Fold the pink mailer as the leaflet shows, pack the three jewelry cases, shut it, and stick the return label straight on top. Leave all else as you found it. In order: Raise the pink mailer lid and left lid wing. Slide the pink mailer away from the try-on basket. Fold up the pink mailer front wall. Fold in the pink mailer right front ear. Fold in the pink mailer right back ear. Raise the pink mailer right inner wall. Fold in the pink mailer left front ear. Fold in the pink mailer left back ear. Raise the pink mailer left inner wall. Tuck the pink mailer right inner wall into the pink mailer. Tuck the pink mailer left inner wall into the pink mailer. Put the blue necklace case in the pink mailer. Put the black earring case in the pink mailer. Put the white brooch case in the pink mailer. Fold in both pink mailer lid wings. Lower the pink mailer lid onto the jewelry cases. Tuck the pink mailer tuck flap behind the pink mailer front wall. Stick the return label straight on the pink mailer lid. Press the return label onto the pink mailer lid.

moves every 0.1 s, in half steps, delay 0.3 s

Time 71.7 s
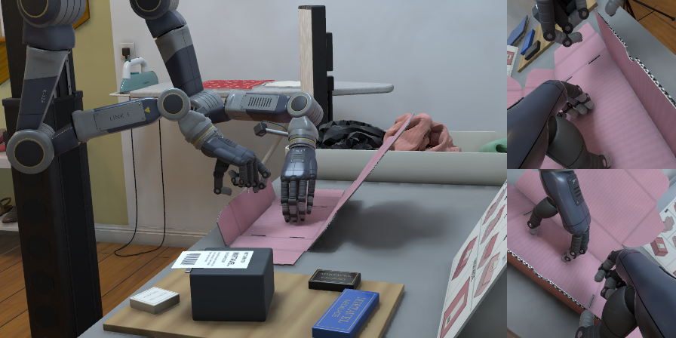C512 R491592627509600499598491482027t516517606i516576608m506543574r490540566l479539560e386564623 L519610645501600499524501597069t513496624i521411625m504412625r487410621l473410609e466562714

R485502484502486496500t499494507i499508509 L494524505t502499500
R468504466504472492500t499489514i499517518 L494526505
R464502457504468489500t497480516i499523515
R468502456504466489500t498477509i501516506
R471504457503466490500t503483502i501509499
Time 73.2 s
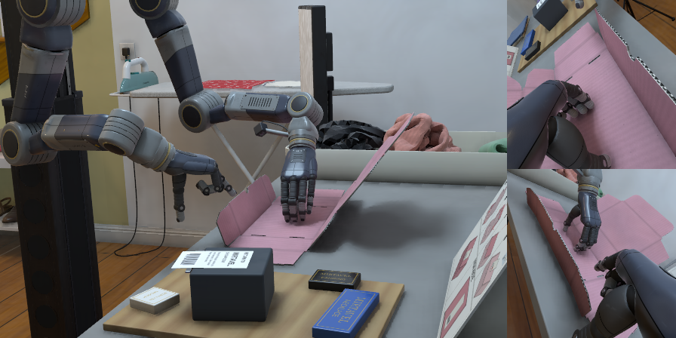C512 R474593604523596518584471545071t515488623i515605624m506543574r490540566l479539560e384563628 L519610645501600499524501597069t513496624i521411625m505412625r487410621l473410609e466562714

R483508465501466494500
R486518473494470502500
R492528481485476510500
R499538493478486517500
R505540503473496521500
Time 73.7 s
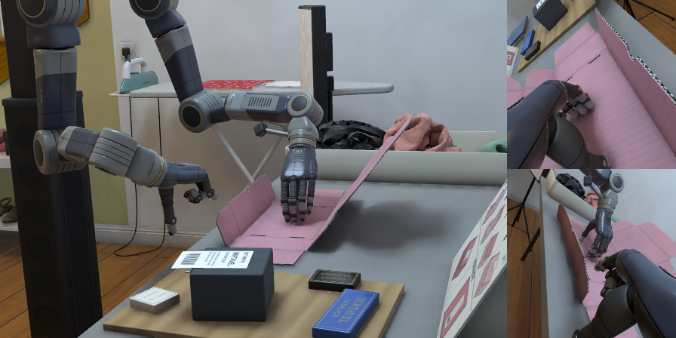C512 R468594594525593528564463568072t515488623i515605624m506543574r490540566l479539560e402566622 L519610645501600499524501597069t513496624i521411625m505412625r487410621l473410609e466562714

R507542509472500522500
R510538510470500521500
R516526508474500518500
R527512505477500516500
R533498494486500508500
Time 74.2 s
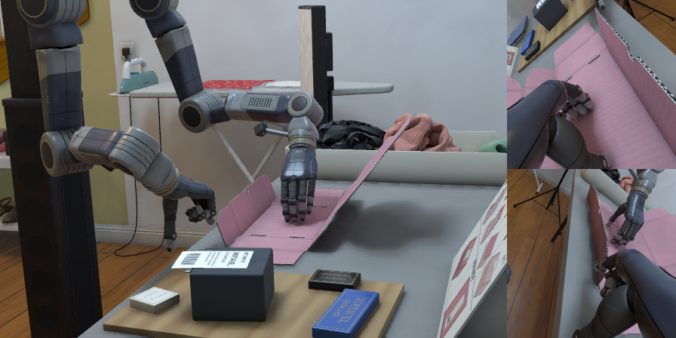C512 R468606592505600508559490580072t515488623i515605624m506543574r490540566l479539560e403567621 L519610645501600499524501597069t513496624i521412625m505412625r487410621l473410609e466562714

R538488483
R543484484500500500500
R548484490
R552484502
R553484512
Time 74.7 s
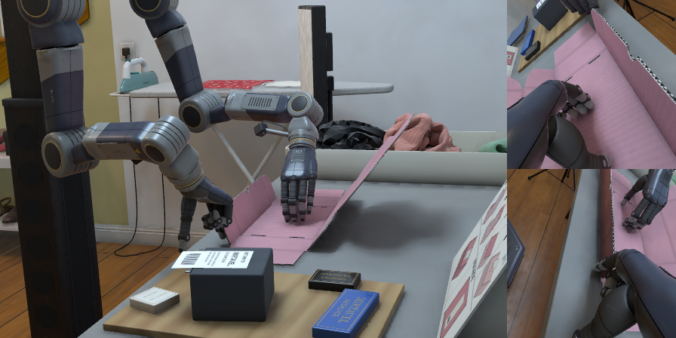C512 R474607591496600495559507580072t515488623i516605624m506543574r490540566l479539560e408567619 L519610645501600499524501597069t513496624i521411625m505412625r487410621l473410609e466562714

R548486523i499501499
R543488532i499502499
R535492541i499503499
R527496547i499505498
R517498550i499505498
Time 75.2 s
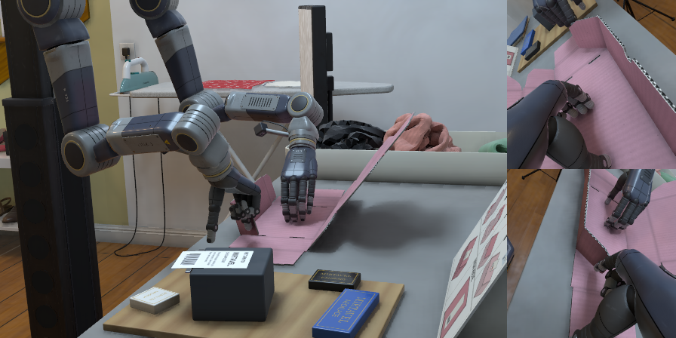C512 R489602593496600495559507580070t515488623i516603625m506543574r490540566l479539560e419565615 L519610645501600499524501597069t513496624i521411625m505412625r487410621l473410609e466562714

R508502552i499505498
R498506550i500505498
R492508545
R485508540i501503499
R480508533
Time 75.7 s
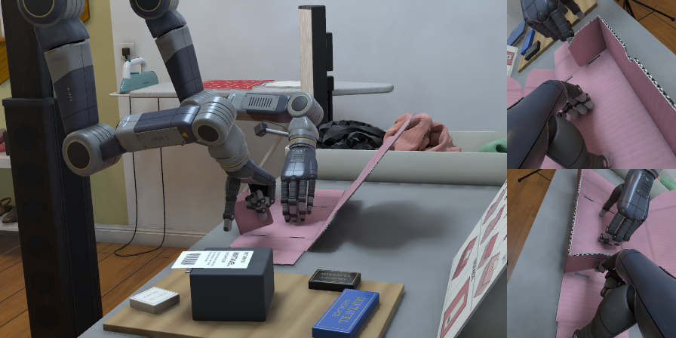C512 R494602605496600494559507580071t515488623i514604624m506543574r490540566l479539560e417566617 L519610645501600499524501597069t513496624i521411625m505412625r487410621l473410609e466562714

R480510526
R484508515i501502499
R504498492i501501500
R524490469
R528488448i501501500
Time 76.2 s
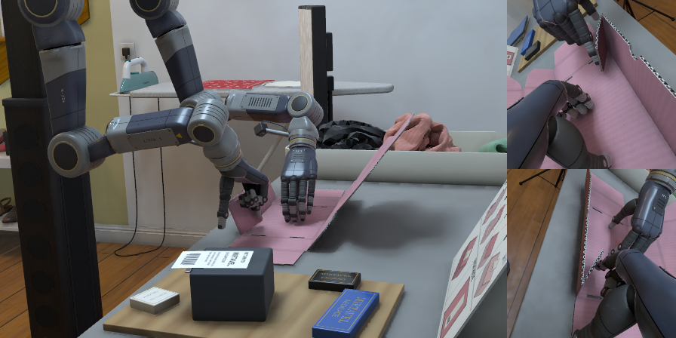C512 R489604615496600495560507580073t515488623i515608623m506543574r490540566l479539560e408567619 L519610645501600499524501597069t513496624i521411625m505412625r487410621l473410609e466562714

R518490435
R501494433i500498501
R485498436
R475502446
R471506459i500499500
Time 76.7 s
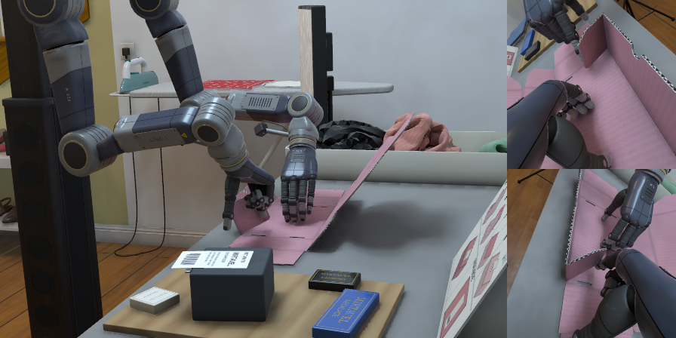C512 R494602605496600495559506580073t515488623i516608623m506543574r490540566l479539560e417566617 L519610645501600499524501597069t514496624i521411625m505412625r487410621l473410609e466562714

R480504478
hold
R500500500
hold
hold
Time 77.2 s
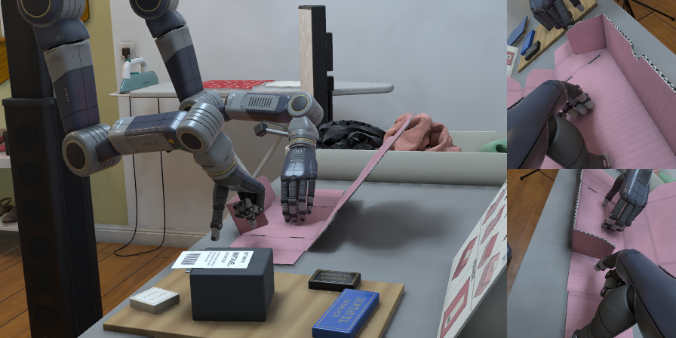C512 R488602592496600495559506580072t515488623i516605624m506543574r490540566l479539560e418565615 L519610645501600499524501597069t514496624i521411625m505412625r487410621l473410609e466562714

R513484485502500499500
R533460461505500496500
R548450447506500495500
R556452446506500498500
R569466451
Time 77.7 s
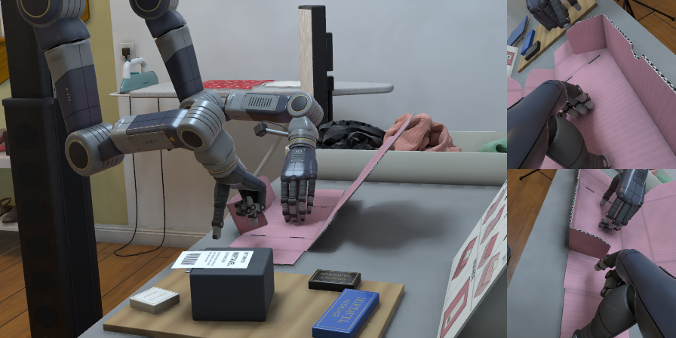C512 R490600590497600496559505580072t515488623i516606623m506543574r490540566l479539560e420565614 L519610645501600499524501597069t513496624i521411625m505412625r487410621l473410609e466562714

R582482459498500501500
R588494464496500501500
R591498467494500502500
R583514473494502502500
R570536483494502502500
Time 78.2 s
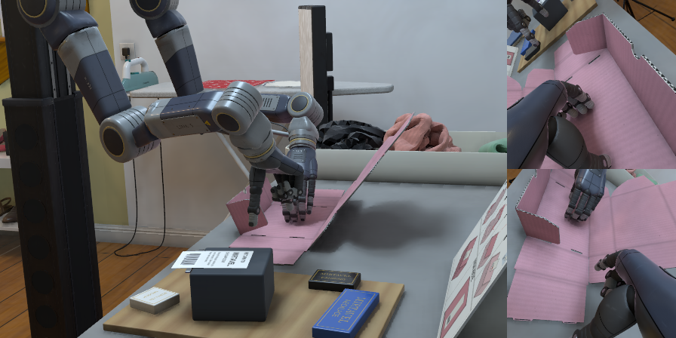C512 R511591576498600498559503581072t515488623i516606623m506543574r490540566l479539560e444553601 L519610645501600499524501597069t514496624i521411625m505412625r487410621l473410609e466562714

R545562495
R516582508
R490572523
R476542534
R469516529
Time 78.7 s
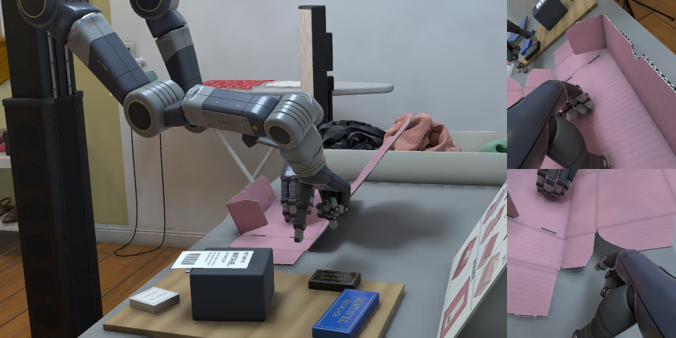C512 R526600572495600495559507580072t515488623i516606623m506543574r490540566l479539560e454543594 L519610645501600499524501597069t514496624i521411625m505412625r487410621l473410609e466562714

R462502517e472532529
R457494513
R460480514498498501500
R464470523
R469470532
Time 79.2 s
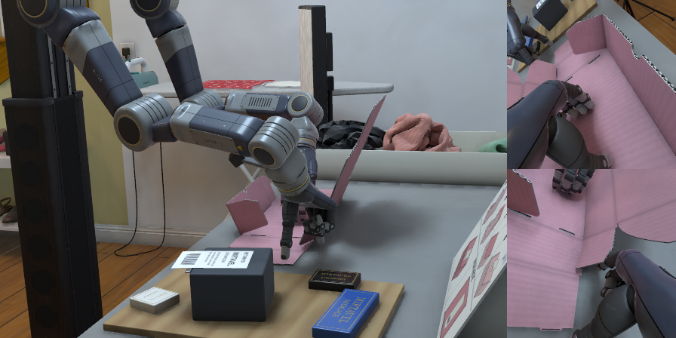C512 R519607577496600495560506580072t515488623i515606623m506543574r490540566l479539560e448550600 L519610645501600499524501597069t514496624i521412625m505412625r487410621l473410609e466562714

R476474541
R484476548i501499500
R494482553i501498500
R502490554i501498500
R511498553i501498501
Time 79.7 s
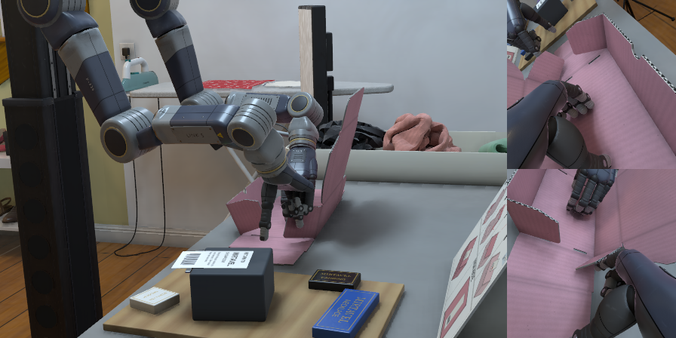C512 R510599587496600494560507580071t515488623i515604624m506543574r490540566l479539560e438558608 L519610645501600499524501597069t514496624i521412625m505412625r487410621l473410609e466562714

R518502549i500496502
R525508544i500495502
R528514536
R529516528
R529518521
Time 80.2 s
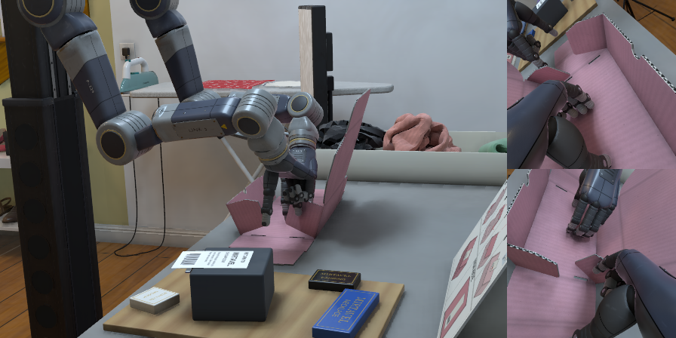C512 R513598599496600494560507580068t515488623i516598626m506543574r490540566l479539560e436560612 L519610645501600499524501597069t514496624i521412625m505412625r487410621l473410609e466562714

R528518516i500502499
R523516510
R504502499i500503499
R477484490i500502500
R459476474
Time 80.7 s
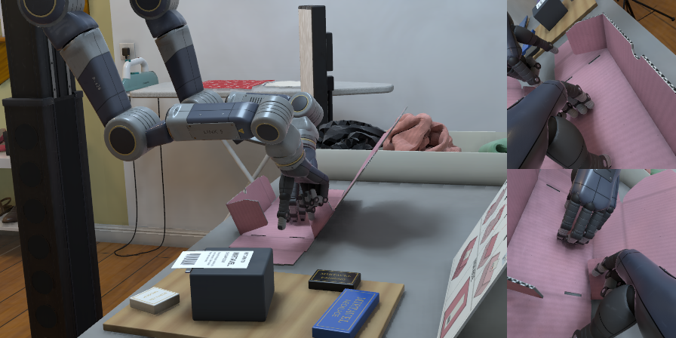C512 R521603606496600495559507580067t515488623i516595626m506543574r490540566l479539560e441557613 L519610645501600499524501597069t514496624i521412625m505412625r487410621l473410609e466562714

R455476459
R462484448i500503499
R473494440i500507498
R485504438i499507498
R497510444i500505499
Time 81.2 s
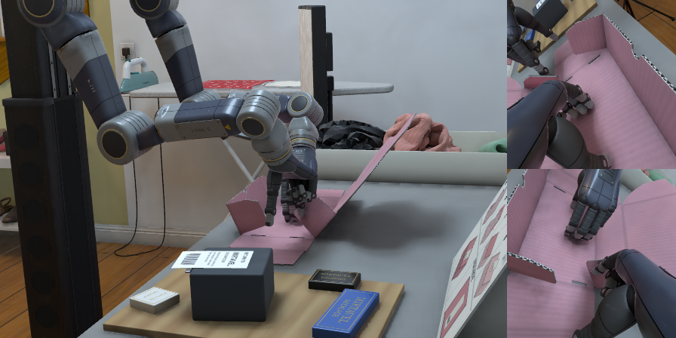C512 R513599599496600494560507580068t515488623i516597626m506543574r490540566l479539560e436559613 L519610645501600499524501597069t513496624i521411625m505412625r487410621l473410609e466562714

R500508462
R500504484
hold
hold
hold
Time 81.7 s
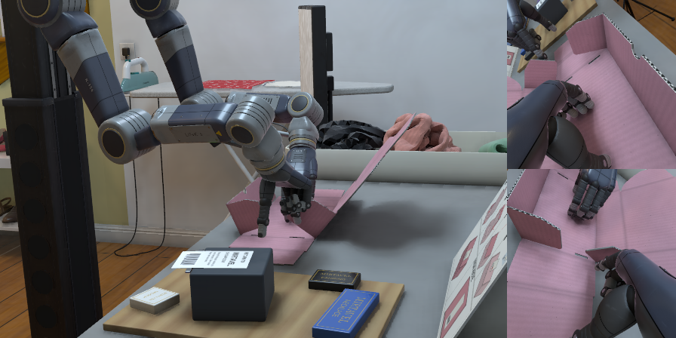C512 R510600586496600495559506580072t515488623i516606624m506543574r490540566l479539560e438558607 L519610645501600499524501597069t514496624i521411625m505412625r487410621l473410609e466562714

R496502495502496499500t500504501i500499500
R491504489505492496500t500516502i499491502
R489504486506490498500t500516499i499489501
R489504489506490498500t500513495i500485496
R489504489505490496500t500510489i500488493
R487504487505490496500t501511485i501487483
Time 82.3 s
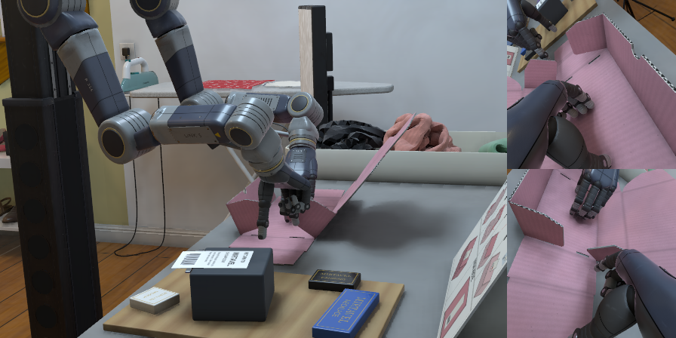C512 R509600584498600497556504582059t515498624i515600625m506543574r490540566l479539560e439557606 L519610645501600499524501597069t514496624i521411625m505412625r487410621l473410609e466562714

R487504487506490498500t500505490i501490486
R489504489506490498500t500506493i500497493
R490504487505490496500t499500499i499501500
R487506487505490496500t500505499i500497500m500500499r500501499l500500499
R487510487506490498500t500501499i500498499m500501500r500501500l500499500
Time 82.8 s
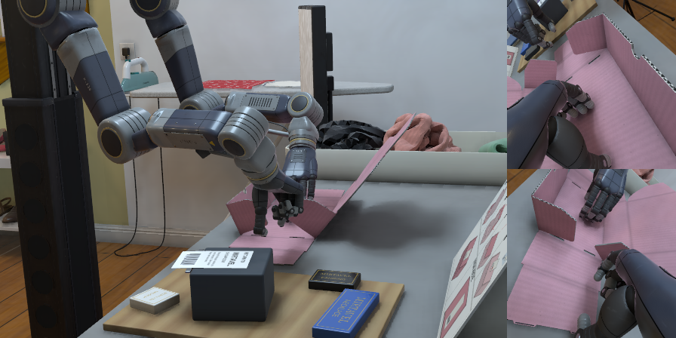C512 R506601581500600501549499587031t516514609i516578610m506543574r490540566l479539560e439557603 L519610645501600499524501597069t514496624i521411625m505412625r487410621l473410609e466562714

R489514489506490498500t500504499i500496499m500500499l500500499
R491518489504492499500t501510497i502490496m500500497r500500497l500500498
R493524491503492498500t500499499i500500499m500500501r500500501l500500501
R495530494l500500501
R496532498m500500502r500500502
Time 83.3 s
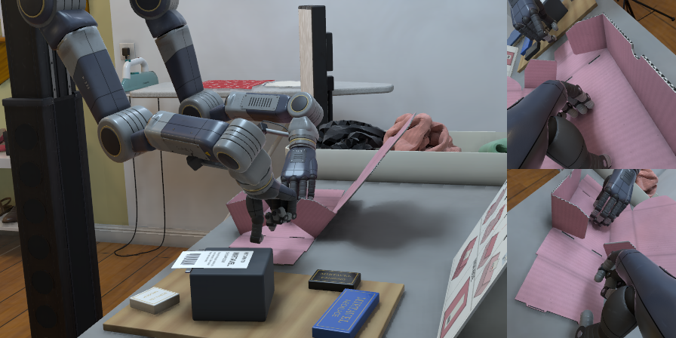C512 R503604578503600507540493591027t516518607i516576608m506544574r490541566l479539559e440555600 L519610645501600499524501597069t514496624i521411625m505412625r487410621l473410609e466562714

R498532501
R500530500i500501500
R502522499
R501512502
R502504506
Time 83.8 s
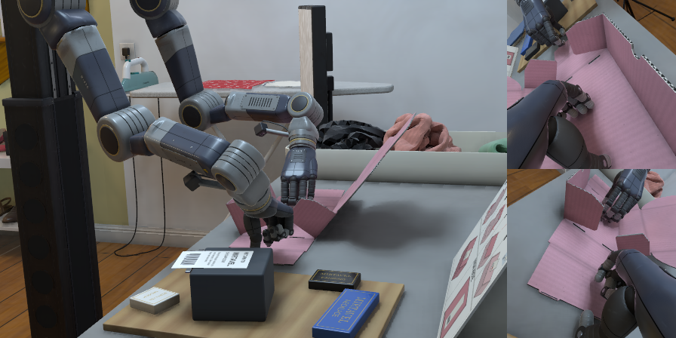C512 R502612577504600508537491593027t516518606i516576607m506544574r490541566l478539559e440555597 L519610645501600499524501597069t514496624i521411625m505412625r487410621l473410609e466562714

R503502513
R504502515
R504502512
Rt501500500
R499502506
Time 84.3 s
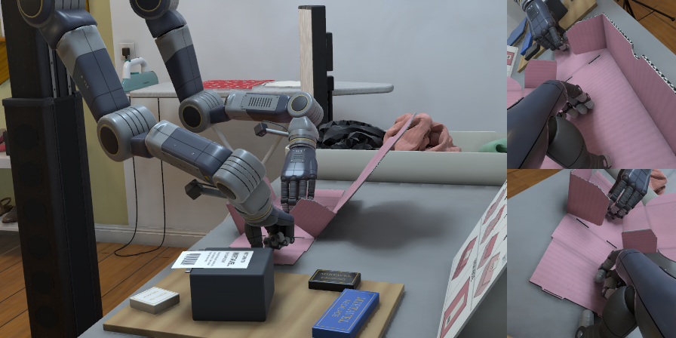C512 R502615577504600508537491593027t516518606i516576607m506544574r490541566l478539559e440555598 L519610645501600499524501597069t514496624i521411625m505412625r487410621l473410609e466562714

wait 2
R501502507
R501500507 Li500499501m499498501
R501498507t501502500 Lt501499501
R501496507 Lt501500501i500499500
R501490507 Lt502500501i500498500
R501484507t501503498 Lm500497500
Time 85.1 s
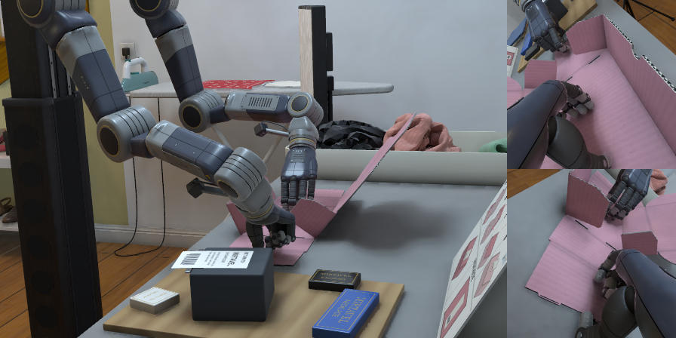C512 R503614579504600508537491593029t516516607i516576607m506544574r490541566l478539559e439555599 L519610645501600498524501597069t514496624i521412626m504413625r487410621l473410609e466562714

R502480509
R501478512t501504498 Lt503499500i501497499m500496500
R502474516
R505472519e505502513 Li500496500m499497501
R506472523
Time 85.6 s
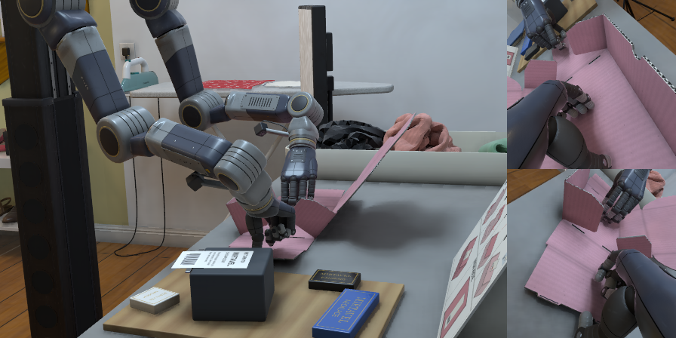C512 R503610579504600508537491593029t516516607i516576607m506544574r490541566l478539559e439556599 L519610645501600499524501597070t514497624i521412625m504411625r487410621l473410609e466562714

R505474526t500504497 Lt503499501
R506476531 Li500496500
R509480534 Lt504499501i501495500
R510486535 Lm499497501
R507488532
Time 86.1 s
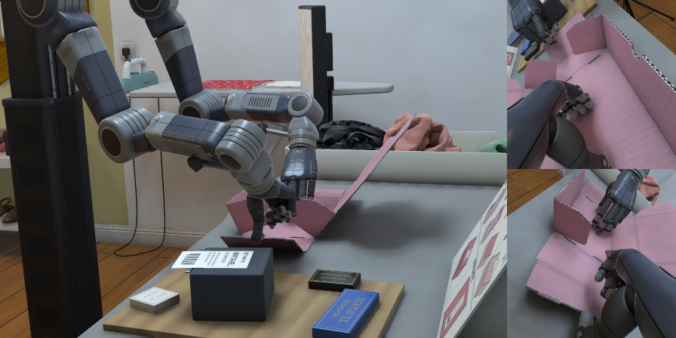C512 R504602583504600507537491592027t516518606i516576607m506544574r490541566l478539559e439556603 L519610645501600499524501597070t514496624i521412625m504411625r487410621l473410609e466562714

R501484517507502499500 Lt505499500
R492482493513506497500t500499500
R484494460515506493500t500497501 Li500498500
R480510442515502493500 Lt505500501
R488510459510500497500t500498501 Li499500500m499498502
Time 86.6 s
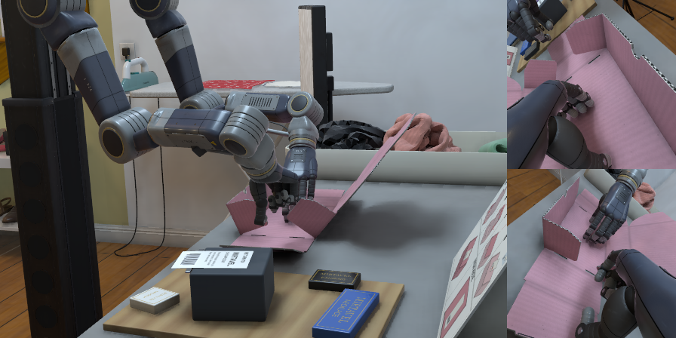C512 R505597588505599511538488592024t516521605i516576607m506544574r490541566l478539559e439557605 L519610645501600499524500597071t514496624i522408625m504410625r487410621l473410609e466562714

R496504485504500499500
hold
Lt502497500i500501500m500499501
Lt501493500i500504500m500501500
Lt501489500i500506500m500503500
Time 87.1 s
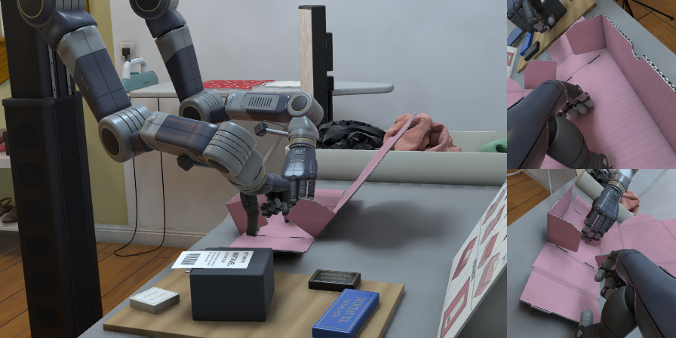C512 R502598579509598520539478589027t516518606i516576607m506544574r490541566l478539559e440555599 L519610645501600499524500597072t514496625i521408625m504411625r487410621l473410609e466562714

R499512496502500499500 Lt501490500i500505500m500502500r500499500
R497534490505500496500 Lt501495501i500503501m500500501r500498500l500498499
R495548484508500497500 Lt501500501i500500501m500498501r500497500l500497499
R495552484508500497500 L492526506t501503500i500499500m500497501l500496499
R500544497508500497500 Lt502503500
R506530521 Lm500496501
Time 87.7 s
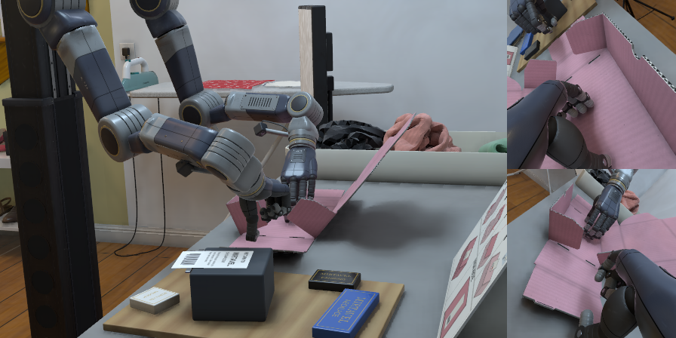C512 R501603578510597522539476589027t516518606i516576607m506544574r490541566l478539559e440554596 L519610645501600499524500597071t514496624i521409625m504411625r487409621l473410609e466562714

R510514533502500499500 Lt502503500m500495501
R507504532 Lt503504500i500498500m499494501
R508488527502500499500 Li501497500m499493501
R507466522 Lt503505500
R507448525503500498500 Lm499492501
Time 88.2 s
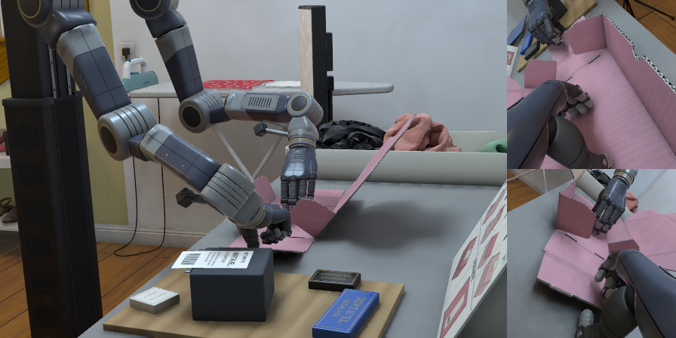C512 R502611580512596527538471588027t516518606i516576607m506544574r490541566l478539559e441554595 L519610645501600499524500597072t514497624i521409625m504411625r487407621l473408608e466562714

R509438531508500497500 Lt504506500
R511434537510500497500 Lm499491501
R513436546510500497500
R516446553508500497500 Lt504507499m500490501
R518460559 Lt505507499i500499500
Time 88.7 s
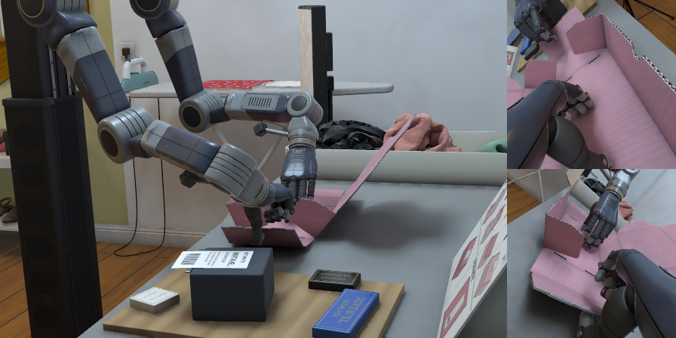C512 R504599588514594531538466586027t516518607i516576607m506544574r490541566l478539559e439556602 L519610645501600500524500597073t514497625i521407625m504410625r487407621l473408608e466562714

R519474564
R519484566 Lt504507499i499500500m499489501
R520494568t500499500e496506534
R520502568498500501500 Li499501500m499489501
R519506566497500502500 Lt503503500m499488502
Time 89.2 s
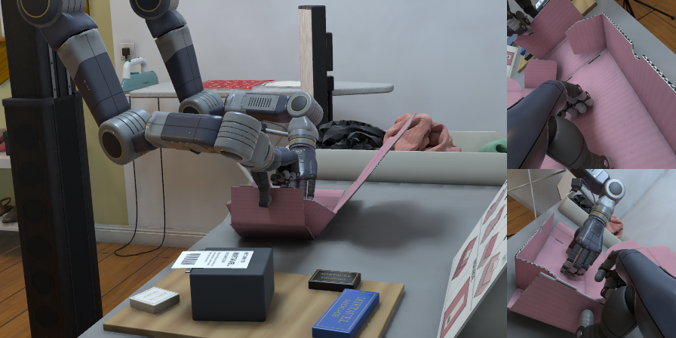C512 R508588602515593534537462585027t516518606i516576607m506544574r490541566l478539559e438558609 L519610645502600499524500597076t515499624i522406625m504410625r487407621l473407608e466562714

R518510559497500502500
R514514550496500501500 Li500502500
R512516541496500501500 Lt503502500i500501500m500488501
R504502515497500502500 Lt502502500m500488501
R494478477497500502500 Lm500487501
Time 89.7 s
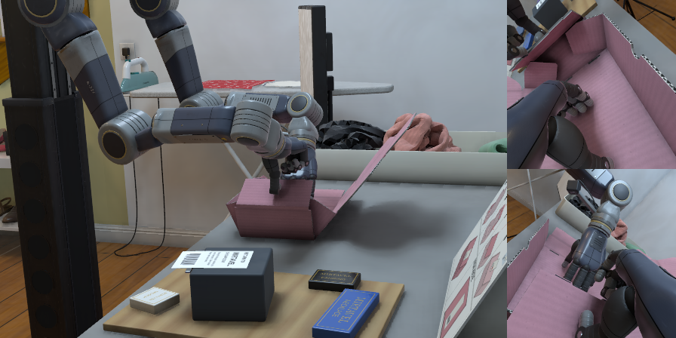C512 R514588619514594532537465586028t516517606i516576607m506544574r490541566l478539559e436560616 L519610645501600499524501597078t516501624i521407625m504409625r487407621l473407608e466562714

R485460445494500502500t501500500 Lt502502500
R480456432490500503500 Lt501501500m499487501
R481450436487500505500 L494502502502496503500
R487438454483500508500 L501462502502492503500
R492446473483500508500 L509424511497488502500t499499500
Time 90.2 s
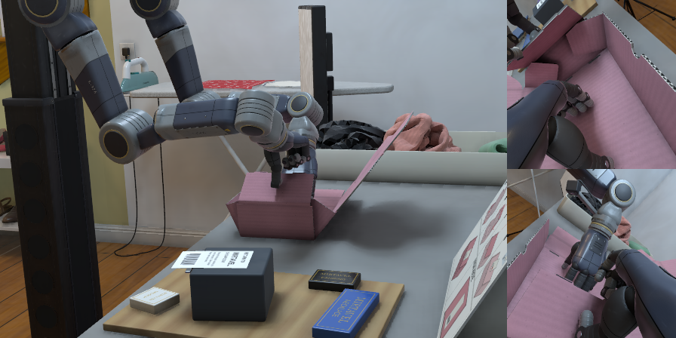C512 R513583617512596527538471588028t516517607i516576607m506544574r490541566l478539559e438559615 L519610645501600499524501597077t516500624i521408625m504408625r487407621l473407608e466563714

R494472489 L507408535488486501500t498498500m500508499
L499424564481488502500m500511499
R497498502 L495444588475492504500m500509499
L495458601471492505500
L493466602468492505500
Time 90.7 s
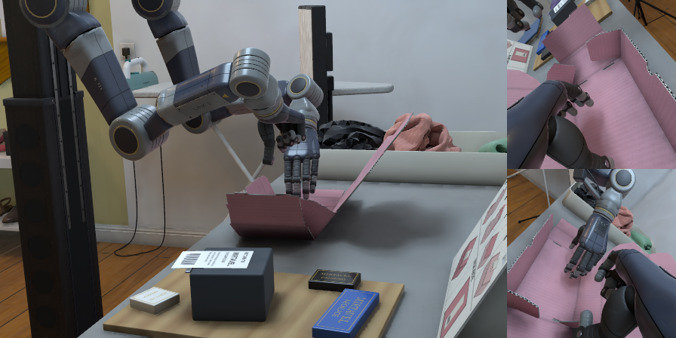C512 R510572607507598516540483590028t517517606i516576607m506544574r490541566l478539559e442557612 L520595650500600493515507599080t516500624i521408625m504401626r487407621l473407608e462564717

L493474579475496504500m500501500
L497488538
L499498508498500501500
hold
hold
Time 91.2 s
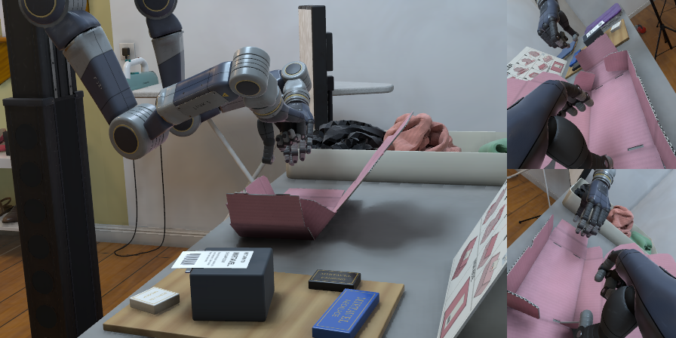C512 R510572607507598516540483590028t517517606i516576607m506544574r490541566l478539559e442556612 L519585671498595470508530595077t515499624i521408625m504407625r487407621l473407608e454566719

hold
L497500502
R494498502 L498500504
hold
hold
hold
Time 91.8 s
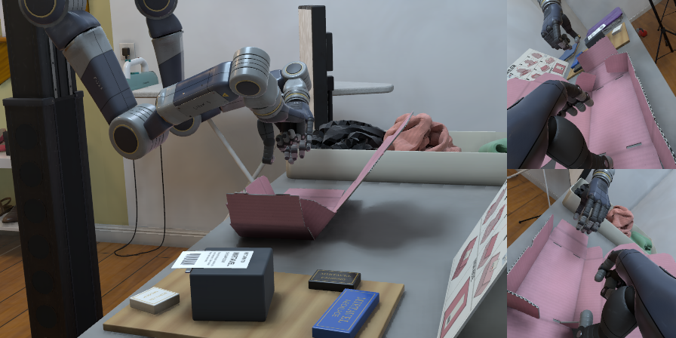C512 R510572607507598516540483590028t517517606i516576607m506544574r490541566l478539559e442556612 L519585672497595469508531595076t515499624i521408625m504407625r487407621l473407608e454566719

Rt500500501i500501502
Rt501496508i500507510m499501511
Rt501487516i501518517m499510532
Rt498477515i505525513m499538546 L497500500
Rt498476507i507519505m501559536
Rt499486501i504506501m501550516
